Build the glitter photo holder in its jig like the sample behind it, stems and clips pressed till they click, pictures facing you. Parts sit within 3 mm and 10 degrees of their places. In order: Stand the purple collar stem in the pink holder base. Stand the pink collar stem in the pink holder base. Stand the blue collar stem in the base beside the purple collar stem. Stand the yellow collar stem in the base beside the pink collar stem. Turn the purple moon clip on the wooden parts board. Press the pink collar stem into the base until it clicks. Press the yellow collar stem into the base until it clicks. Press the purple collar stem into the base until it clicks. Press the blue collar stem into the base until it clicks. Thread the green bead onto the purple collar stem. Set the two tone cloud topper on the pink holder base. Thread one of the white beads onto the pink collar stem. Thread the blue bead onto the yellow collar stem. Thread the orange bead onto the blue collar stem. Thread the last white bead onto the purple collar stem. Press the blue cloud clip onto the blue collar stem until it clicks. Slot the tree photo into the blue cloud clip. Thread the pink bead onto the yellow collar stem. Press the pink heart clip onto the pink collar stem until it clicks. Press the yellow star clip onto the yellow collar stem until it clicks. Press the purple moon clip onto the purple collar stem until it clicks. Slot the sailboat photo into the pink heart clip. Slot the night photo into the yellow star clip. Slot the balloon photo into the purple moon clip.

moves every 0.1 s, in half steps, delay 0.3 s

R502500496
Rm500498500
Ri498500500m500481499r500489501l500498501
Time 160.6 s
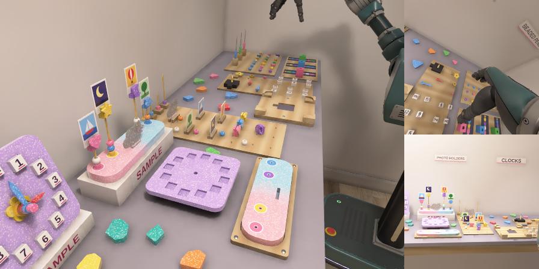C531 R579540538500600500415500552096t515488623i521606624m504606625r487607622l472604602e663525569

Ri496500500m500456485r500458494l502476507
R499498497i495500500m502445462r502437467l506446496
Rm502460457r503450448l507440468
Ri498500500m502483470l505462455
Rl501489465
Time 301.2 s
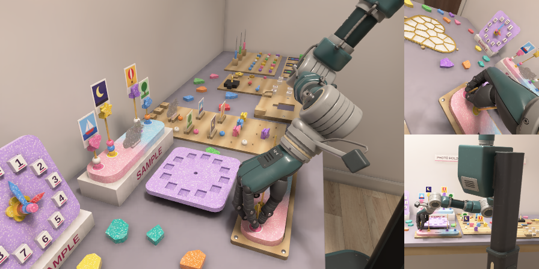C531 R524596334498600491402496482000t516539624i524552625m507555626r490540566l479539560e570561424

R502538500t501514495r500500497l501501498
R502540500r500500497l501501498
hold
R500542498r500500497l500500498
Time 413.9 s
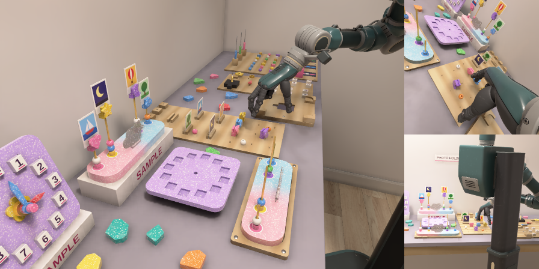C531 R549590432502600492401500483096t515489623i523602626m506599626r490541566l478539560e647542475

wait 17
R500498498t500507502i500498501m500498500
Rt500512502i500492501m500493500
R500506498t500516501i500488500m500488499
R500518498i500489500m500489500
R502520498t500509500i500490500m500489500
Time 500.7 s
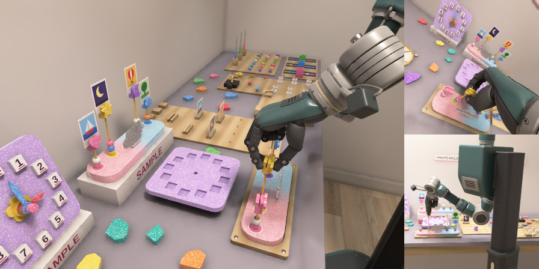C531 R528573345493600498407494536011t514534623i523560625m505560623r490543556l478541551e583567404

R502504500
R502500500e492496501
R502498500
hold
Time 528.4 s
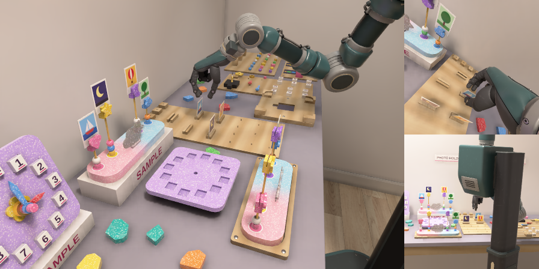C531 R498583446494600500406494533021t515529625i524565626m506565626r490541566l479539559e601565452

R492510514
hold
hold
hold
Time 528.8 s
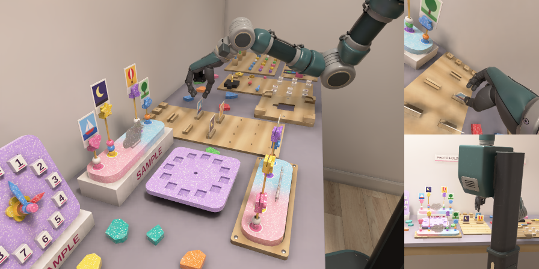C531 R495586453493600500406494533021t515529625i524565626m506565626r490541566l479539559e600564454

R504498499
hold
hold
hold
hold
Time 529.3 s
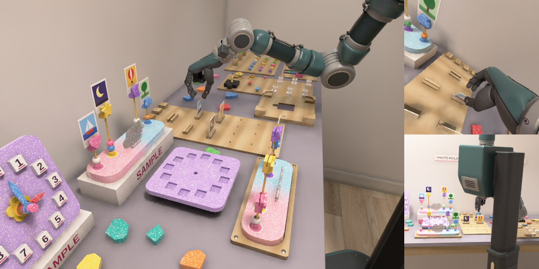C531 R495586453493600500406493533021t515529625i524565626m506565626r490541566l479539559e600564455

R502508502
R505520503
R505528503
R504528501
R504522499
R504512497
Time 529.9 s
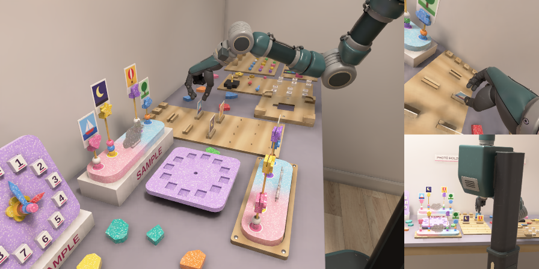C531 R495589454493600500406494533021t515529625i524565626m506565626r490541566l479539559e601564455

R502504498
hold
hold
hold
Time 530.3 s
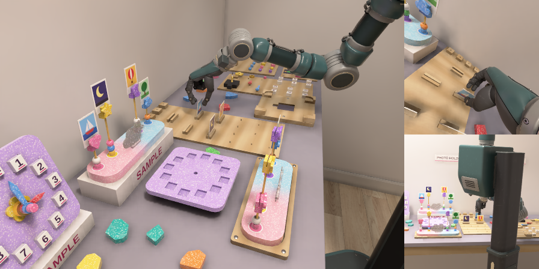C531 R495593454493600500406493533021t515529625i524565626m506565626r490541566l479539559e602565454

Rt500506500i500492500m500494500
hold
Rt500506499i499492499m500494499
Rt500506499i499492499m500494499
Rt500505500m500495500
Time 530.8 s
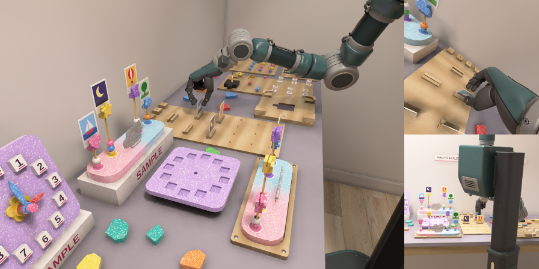C531 R495593454493600500406493533018t515530625i524563626m506564626r490541566l479539559e602565454

Rm500495500
Ri500499500m500495500
Rt500502499i500498499m500499499
Rt501506497i499495498m500499498r500500498l500500499
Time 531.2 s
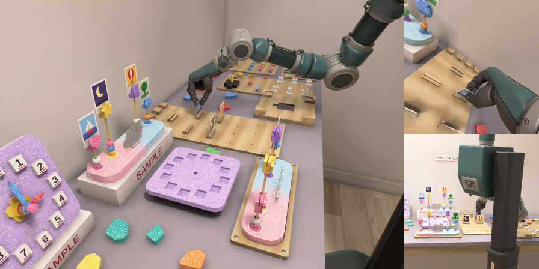C531 R495593454493600500406493533001t515538624i524552626m506555625r490541566l479539559e602565454

Rt501509497i499495498m500498498r500500497l500500497
Rl501500497
Rt501507498r500500497
Rr500500497l501501498
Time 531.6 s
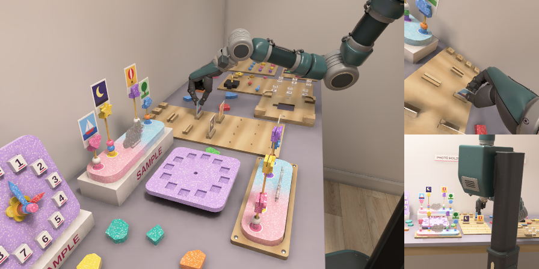C531 R495593454493600500406493533000t515539624i524552625m506553624r490541566l479539559e602565454

Rl500500498
Rr500500497l500500498
R504494499l500500498e498494511
R504486499r500501497l500501498
R502472500
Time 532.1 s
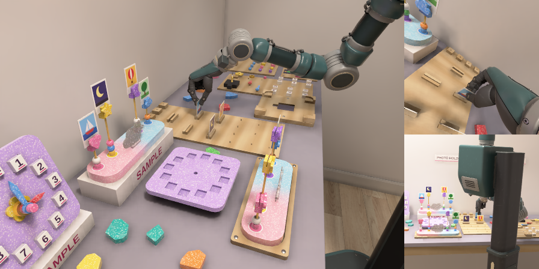C531 R495593454493600500406493533000t515540624i524552625m506553624r490541561l479540555e602565454

R502456498
R499446482i498495498r499501498l500501498
R494446454
R491452424500498500500
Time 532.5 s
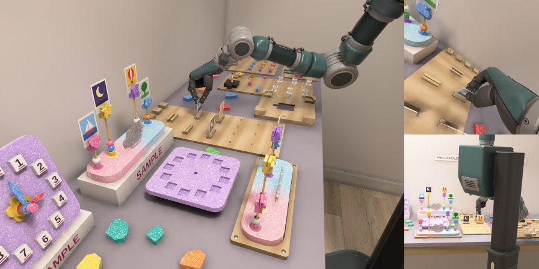C531 R495592454493600500406494533000t515540624i524552625m506553624r491541558l479540553e602564455

R491458402
R493464392
R499468389
R503472388
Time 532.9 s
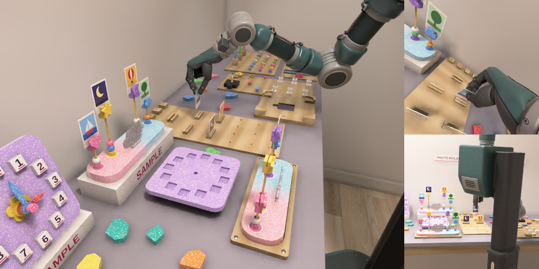C531 R494581448493600500406493533000t515540624i523551625m506553624r490542556l478541551e596564453

R507474387500498500500
R511476386
R517478387
R521480387498498502500e478502443
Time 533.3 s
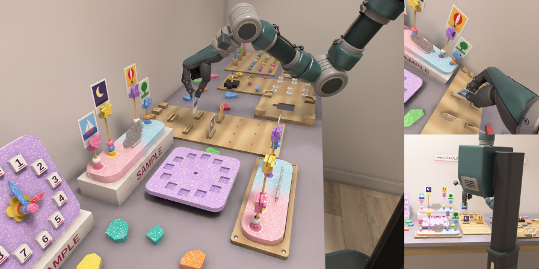C531 R493573423493600501405493532000t515540624i523551625m506553624r490542556l478541551e588566441

R523480386e471494462
R525482390e461486476
R530484391e462484470
R536486390e475490450
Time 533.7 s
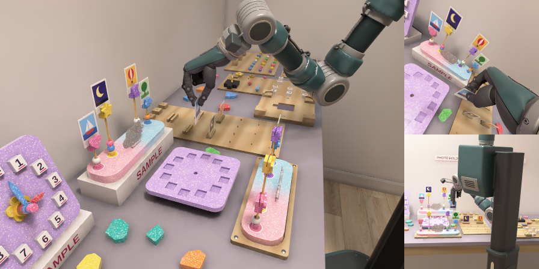C531 R495568399492600500405493531000t515540624i523551625m506553624r490542556l478541551e582567428

R539488389500498500500
R544488391
R548490394500498500500
R551494398e500494433
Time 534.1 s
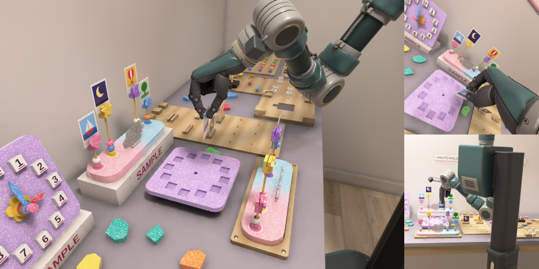C531 R500565379492600500405492530000t515540624i523551625m506553624r490542556l478541551e576564420

R554496401e483486452
R551498412500498500500e470478471
R544504429e472478479
R537508447500500500500e488488480
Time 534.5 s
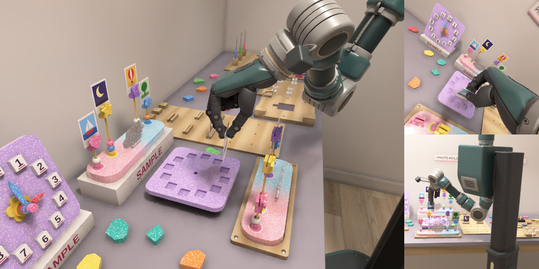C531 R511563353491600500405492529000t515540624i523551625m506553624r490542556l478541551e576563405

R530510460
R522510474
R514512485e500500498
R507510493i500496499r500501500e493498505
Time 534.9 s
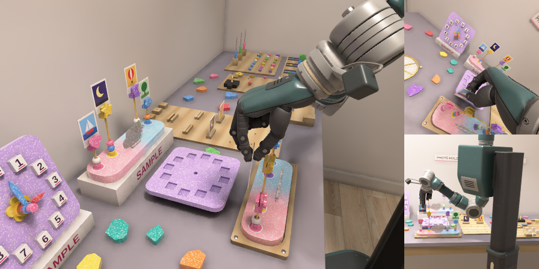C531 R520563338491600501405491528000t515540624i523551625m506553624r490542556l478541551e571560399

hold
hold
hold
hold
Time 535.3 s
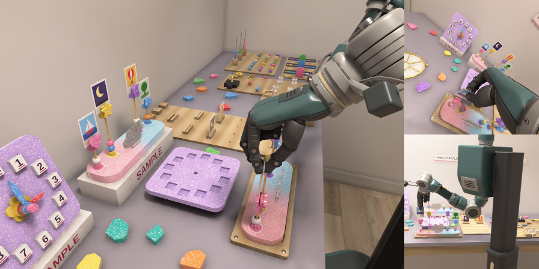C531 R523566334491600501405491529000t515540624i523551625m506553624r490542556l478541551e571560398

hold
hold
R506506501500508500500e520508488
R511514504500514500500e537514479
R511514502500512500500e526510487
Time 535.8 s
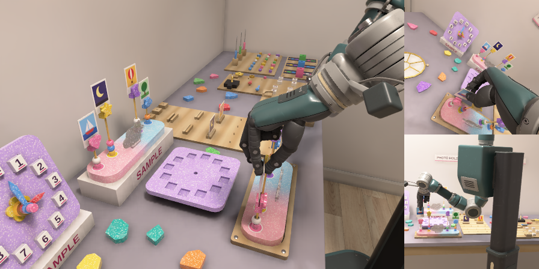C531 R523566334491600501405491529000t515540624i524551626m506553624r490543556l478541551e571560398

R504508499e504502499
R500506500e493498505
R500506500e493498507
R502506500e493498507
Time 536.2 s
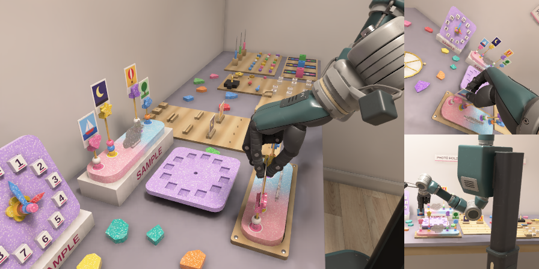C531 R524568335491600501407492535000t515540624i524551626m506553624r490543556l478541551e576561396

R504504499e493498507
R504506499e491498508
R502510500e490498510
R502514500e490498512
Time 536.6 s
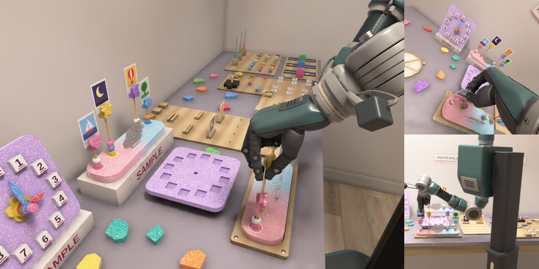C531 R524569335491600501407491535000t515540624i524551626m506553624r490543556l478541551e575561397

R502512500e492498510
R502508498e495498505
hold
R502500500
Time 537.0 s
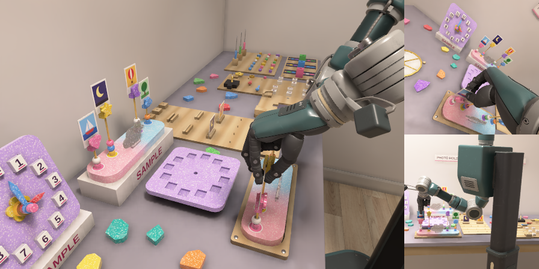C531 R524571335491600501407491535000t515540624i524551626m506553624r490543556l478541551e573561399

hold
hold
hold
Rt501503499i499498499m500498499
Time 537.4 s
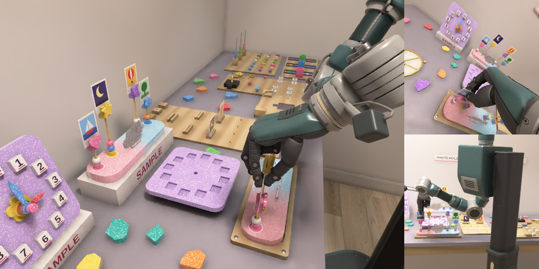C531 R524572335491600501407491535000t515540624i524551626m506553624r490543556l478541551e572560399

Rt499500500i500499500m500499500
Rt500499500i500501500m500501500
Rt500499500i500502500m500502500
Rt500498500i500503500m500503500
Rt500497500i500504500m500503500
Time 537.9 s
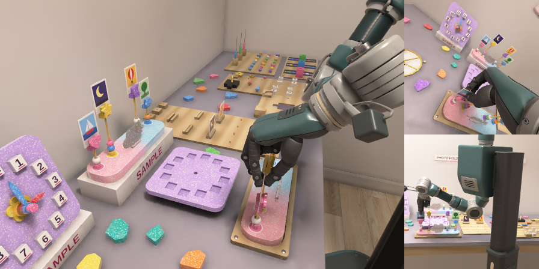C531 R524573335491600501407491535000t515539624i524551626m506553625r490543556l478541551e572560399

Rt500495500i500508500m500505500r500499502l500500502
Rt501497500r500498506l500499503
Rm500503501r500500505l501498506
Rt500499500r500499503l501498505
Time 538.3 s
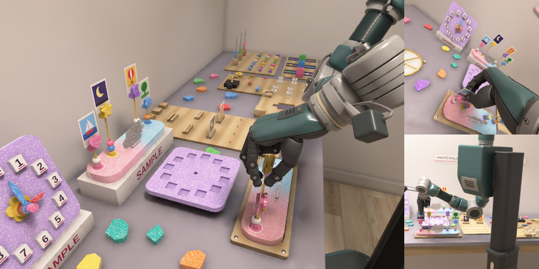C531 R524573335491600501407491535004t514536624i524554626m506556625r490543556l478541551e572560399

Rr500500502l500500503
Rr500500502l500500502
Rr500500502l500500502
Rr500500502
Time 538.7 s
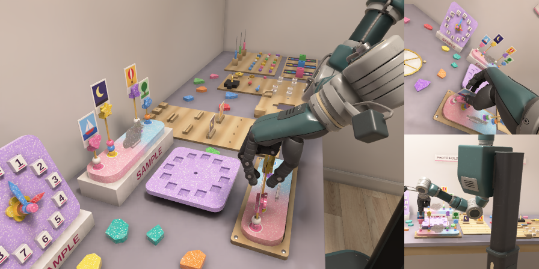C531 R524573335491600501407491535012t515534624i524561626m506560625r490541562l479539556e572560399

Rr500500502
R502494500t500498500i499501500m500502500r500500502
R502488500r500499501e507502493
R504474499i500501500r500499501e521506478
R504460497e536508463
R501456516e536510471
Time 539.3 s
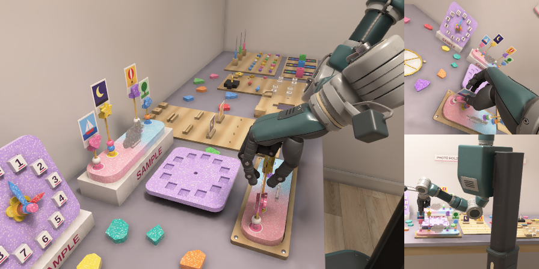C531 R524572335491600501407491535014t515532624i524561626m506561625r490541565l478539559e572560399

R492464548e527514501
R484482580500498500500
R479500601
R479512609e502518591
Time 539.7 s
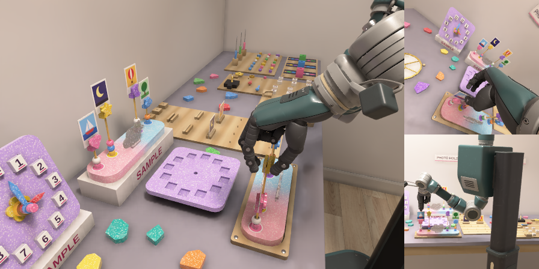C531 R524565336491600501407492535016t515531624i524562626m506562626r490540566l478539559e578562394

R479518611e507514596
R479522609502498500500e513512595
R478524607e521510594
R478526607e526504593
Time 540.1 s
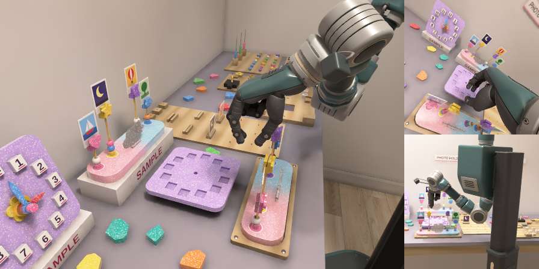C531 R519564355492600500407492535016t515531624i524562626m506562626r490540566l478539559e580566407

R480528607500500500500e530500592
R480530605500498500500e532496590
R478530605e534490587
R478532603
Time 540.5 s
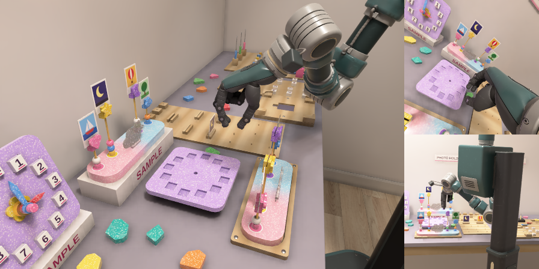C531 R514570379492600501406492534016t515531624i524562626m506562626r490540566l478539559e584568427

R479534601
R482532593500498500500
R485526576
R490522557
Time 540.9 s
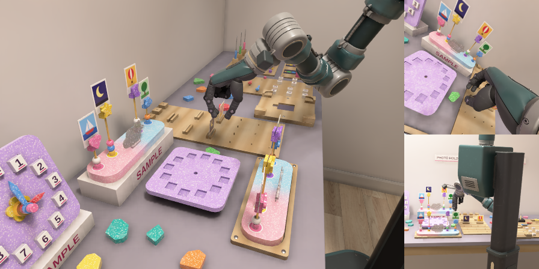C531 R509577401493600500406493533016t515531624i524562626m506562626r490540566l478539559e591566445

R493516542502500500500
R497514529
R499512518
R499508508
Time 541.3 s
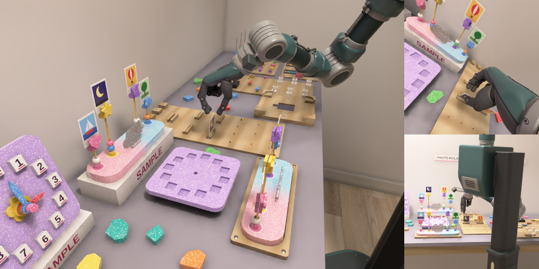C531 R505583418493600500406493532016t515531624i524562626m506562626r490540566l478539559e597563456

hold
hold
R502498500
hold
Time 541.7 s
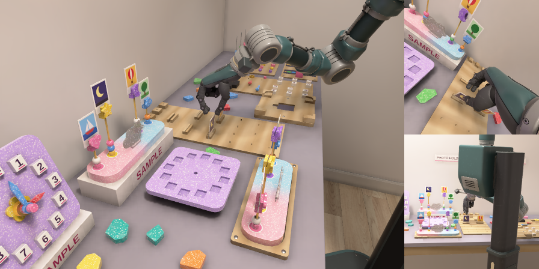C531 R505586423493600501405494532016t515531624i524562626m506562626r490540566l478539559e599562458

hold
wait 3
R504510499
R504520499
R504528499e509500505
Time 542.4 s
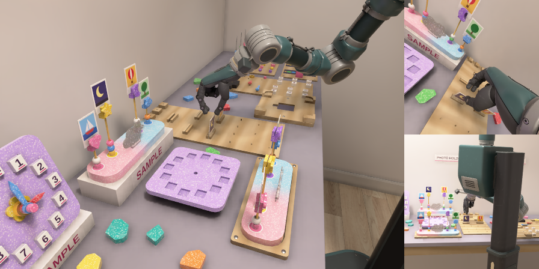C531 R504586423493600501406493532016t515531624i524562626m506562626r490540566l478539559e599562458

R504528499
R502522500
R502514498
hold
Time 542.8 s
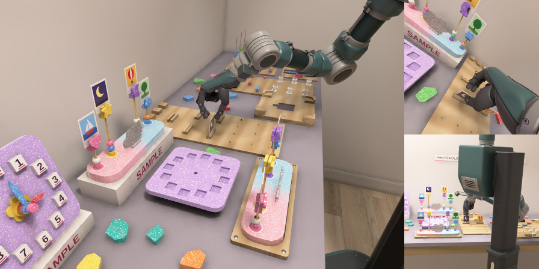C531 R505590423493600501405493532016t515531624i524562626m506562626r490540566l478539559e600562458

R502500500500502500500
R502498500
R502498500500500500500
hold
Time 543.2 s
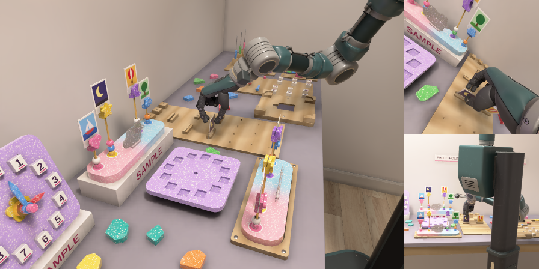C531 R505593423493600501406493532016t515531624i524562626m506562626r490540566l478539559e601562458

Rt500503500i500496500m500497500
Rt500505500i500494500m500494500
Ri500494500
Rt500504500i500494500m500494500
Rt500504500i500494500m500494500
Rt500504500i500495499m500494499
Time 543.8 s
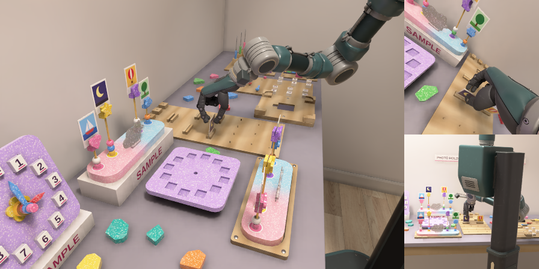C531 R505593423493600501406494532011t515533624i524559626m506560626r490540566l478539559e601562458

Rt500504500
Rt500502499i499498499m500499499
Rt501506498i499496499m500498499r500500499l501500499
Rt501509497i498495499m499496498r500500497l501500497
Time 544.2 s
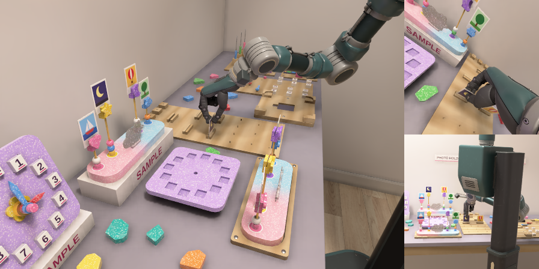C531 R505593423494600501406494532000t515538624i524552626m506552626r490540566l478539559e601562458

Rt501508497
Rt501508497i498495498m499496498r500500497l501500497e497496507
Rr500500497l500500498e485478533
R502498498i499495498r500500497l500500498e470456558
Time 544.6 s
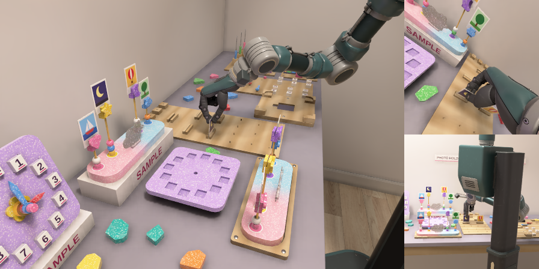C531 R505593423493600501406494532000t515539624i524551626m507552625r490540565l479539558e601562458

Rr500500497l500500498e461444568
Re458440564
Rr500501497l500501498e457438558
Re458438550
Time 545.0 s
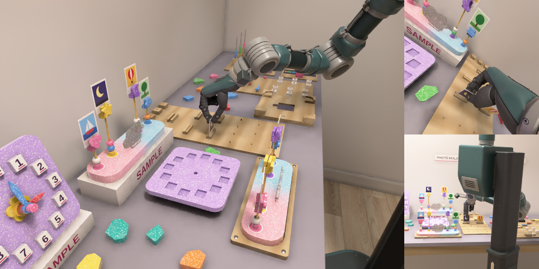C531 R505593423493600501406493532000t515539624i523551626m506551625r490540561l479539555e598558464

Re459438544
Rr500501499l500501499e458438538
Re461440531
Re464444525
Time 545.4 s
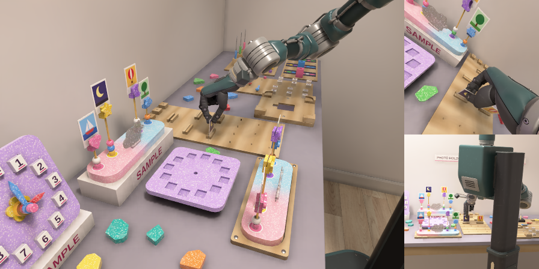C531 R505593423493600501406493533000t515539624i524551626m506551625r490541558l479540552e589546476

Rr499501499l500501499e465446520
R504500499e466448516
Re468452512
Re471454509
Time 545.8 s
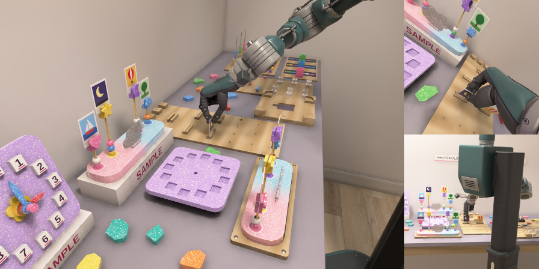C531 R505593423493600501406493532000t515539624i524551626m506551625r490541557l478541551e581534482

Re472458505
Re472460503
Re474460503
R502498498498502500500e476462500
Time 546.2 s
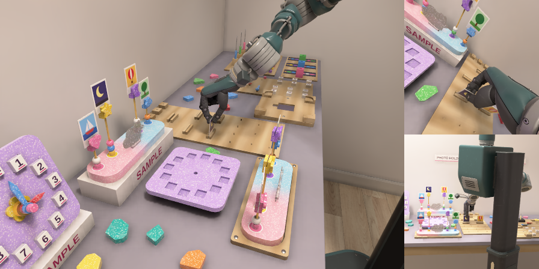C531 R505593423493600501406493532000t515539624i524551626m506551625r490542556l478542551e574524484

Re475464498
R504500499e475464496
Re477466496
R504500497t500509497m500497499r500501499e477466494
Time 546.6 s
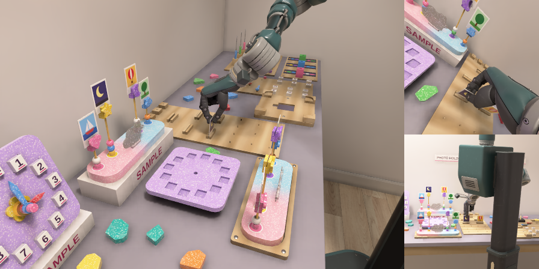C531 R505593423493600500406493533000t515539624i524551626m506551625r490542556l478542551e568516485

Re476466492
Re476466490
Re476466488
R504500497500500498500e475466486
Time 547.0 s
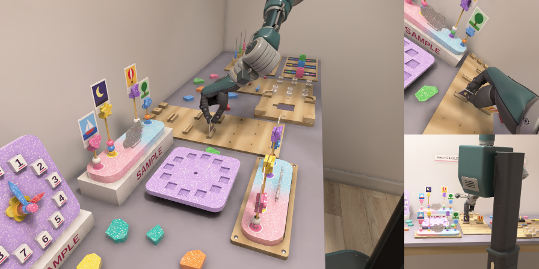C531 R505593423493600500406493533000t514539624i524551626m506551625r490542556l478542551e563509484

R504492497e487470496
R504482497
R504466499
R503452495
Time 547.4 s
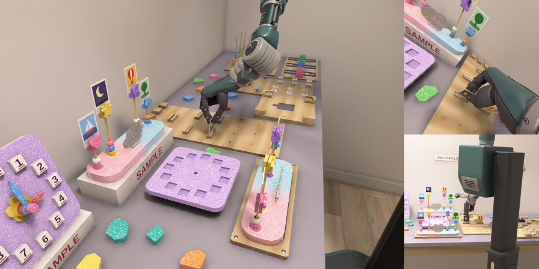C531 R505593423493600500406493533000t514539624i524551626m506551625r490543556l478542551e558501481

R507448472
R517452446
R523454421e461496464
R527456410500500502500e451498450
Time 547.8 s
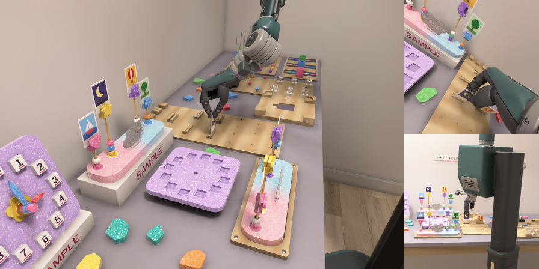C531 R505587423494600500406494533000t514539624i524550626m506552625r490543556l478542551e559498482

R528456406e447500440
R530458405500502500500e445500432
R530458405500502500500e444494425
R530460403e445488416
